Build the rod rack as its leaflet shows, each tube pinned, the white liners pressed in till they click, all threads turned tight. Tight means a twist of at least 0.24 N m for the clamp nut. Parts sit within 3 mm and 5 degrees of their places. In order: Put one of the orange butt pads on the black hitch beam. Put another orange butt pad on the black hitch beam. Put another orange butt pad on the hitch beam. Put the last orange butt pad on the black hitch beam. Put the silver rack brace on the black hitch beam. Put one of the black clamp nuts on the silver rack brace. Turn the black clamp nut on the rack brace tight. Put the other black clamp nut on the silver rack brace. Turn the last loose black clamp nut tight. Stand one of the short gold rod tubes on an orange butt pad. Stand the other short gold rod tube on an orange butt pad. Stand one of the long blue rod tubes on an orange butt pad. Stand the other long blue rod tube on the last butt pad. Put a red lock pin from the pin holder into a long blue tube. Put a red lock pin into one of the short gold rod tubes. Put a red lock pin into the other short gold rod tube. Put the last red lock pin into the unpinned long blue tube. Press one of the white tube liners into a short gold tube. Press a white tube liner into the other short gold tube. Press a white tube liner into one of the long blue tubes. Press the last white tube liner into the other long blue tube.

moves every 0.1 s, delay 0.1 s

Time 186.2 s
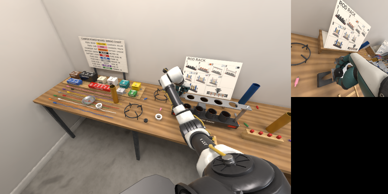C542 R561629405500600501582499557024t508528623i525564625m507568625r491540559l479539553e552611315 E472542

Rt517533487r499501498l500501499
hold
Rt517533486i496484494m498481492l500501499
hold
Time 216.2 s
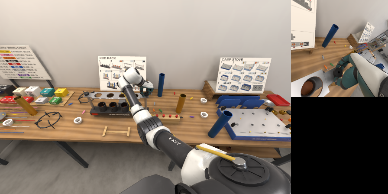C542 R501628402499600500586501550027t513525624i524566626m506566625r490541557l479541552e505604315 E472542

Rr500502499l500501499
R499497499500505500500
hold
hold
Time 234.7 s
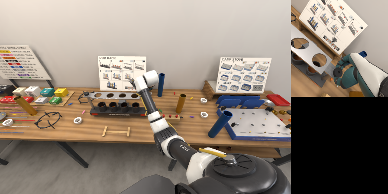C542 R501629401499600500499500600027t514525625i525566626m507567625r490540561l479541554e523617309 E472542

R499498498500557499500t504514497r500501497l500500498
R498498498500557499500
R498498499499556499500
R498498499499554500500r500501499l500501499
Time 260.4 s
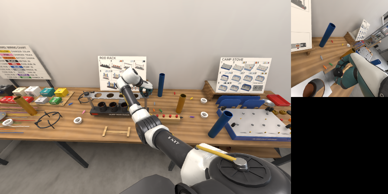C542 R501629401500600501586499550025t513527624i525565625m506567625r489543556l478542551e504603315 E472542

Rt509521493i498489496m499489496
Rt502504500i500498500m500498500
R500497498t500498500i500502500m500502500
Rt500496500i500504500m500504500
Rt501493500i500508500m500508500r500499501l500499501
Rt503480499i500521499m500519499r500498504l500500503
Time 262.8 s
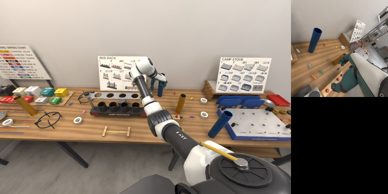C542 R524617406500600501589500545067t515506624i524587626m506587625r490541566l479539560e518601322 E472542

R558508508500504500500
R558510508500504500500
R558512508500504500500
R557514508500504500500
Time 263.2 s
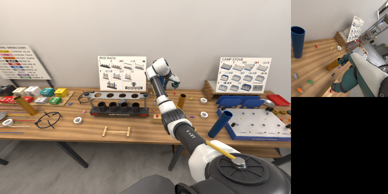C542 R547621409500600500592500540067t515506624i524587626m506587625r490541566l479539560e533602324 E472542

R555519507500504499500
R549526507500504499500
R539527505500504500500
R522517502
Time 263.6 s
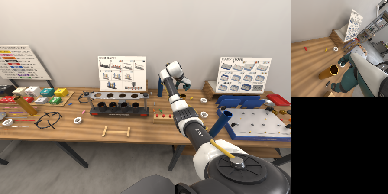C542 R566628412500600500593500536067t515506624i524587626m506587625r490541566l479539560e545600325 E472542

R507504499501501500500
R499498498
R499497498
hold
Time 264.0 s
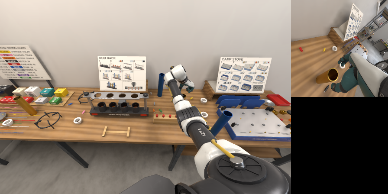C542 R574634414499600500594501533067t515506624i524587626m506587625r490541566l479539560e547600325 E472542

hold
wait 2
R499497498
hold
hold
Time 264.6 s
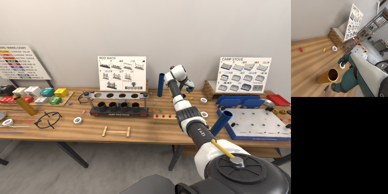C542 R574634414500600500594500533067t515506624i524587626m506587625r490541566l479539560e547600325 E472542

hold
R498516498
R497533498
R497541498
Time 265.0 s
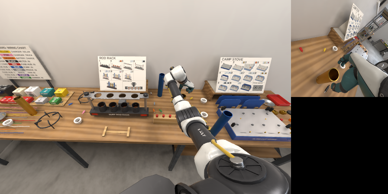C542 R573638414500600500594500533067t515506624i524587626m506587625r490541566l479539560e547600325 E472542

R499532498
R499519498
hold
hold
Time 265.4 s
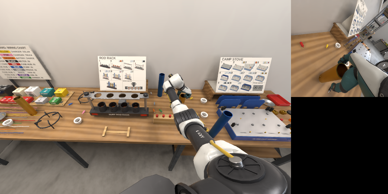C542 R573650414500600500594501533067t515506624i524587626m506587625r490541566l479539560e545602324 E472542

R500497498
hold
Rt500506500i500496500m500495500
hold
Ri500496500m500495500
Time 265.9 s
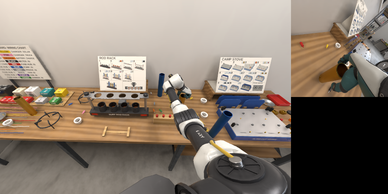C542 R573650414500600500594500533062t515508624i524586626m506585626r490541566l479539560e545602324 E472542

Rt500505500i500496500m500495500
Rt500504500i500495500m500495500
Rt500504500i500495500m500495500
Rt500504500i500495500m500495500
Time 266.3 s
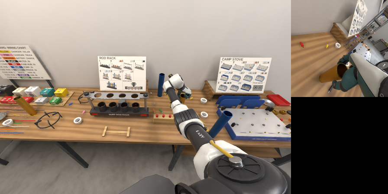C542 R573649414500600500594500533052t515514624i523581626m506580626r490541566l479539560e545602324 E472542

Rt500504500i500495500m500494500
Rt500499500i500495500m500499500
Rt500501500i500499500m500499499
Rt500510499i500497499m500496498r500500499l500500499
Rt501519497i499494499m500492498r500500497l501500497
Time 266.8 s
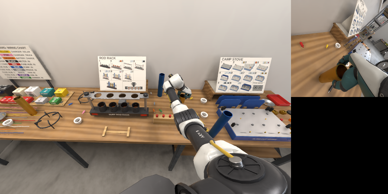C542 R573649414500600500594500533047t515514624i524576626m506576625r490541566l479539560e545602324 E472542

Rt501523495i499490498m500489497
Rt501521496r500500497
R499488498t501521496i499488498m500487497r500500497l501500497
R499472498
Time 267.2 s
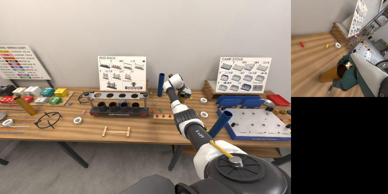C542 R573649414500600500594500533044t515518624i524576625m507576625r490540563l479539557e545602324 E472542

R500457499501496500500r500500497
R499450498501490500500t502522495m499488497r500501497l500500498
R497450497501485500500
R495453497501481500500
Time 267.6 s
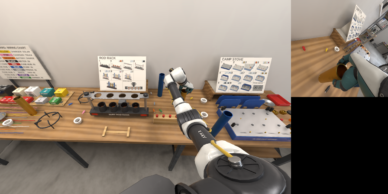C542 R573635414500600501591500541043t515517624i524575625m506575625r490541559l479539554e548602323 E472542

R491456497502480500500m500489497r500501498l500501498
R488458496502479500500
R484458496502479500500
R482459496502479500500r500501498l500501499
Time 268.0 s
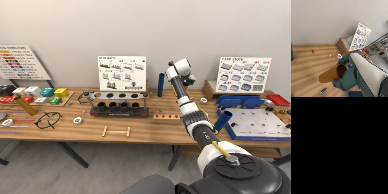C542 R569619413499600503577499563043t515517624i524575625m506575625r490542557l479540552e554603321 E472542

R479462496502479500500
R477463496502479500500
R475465495501479500500
R472466495502479501500
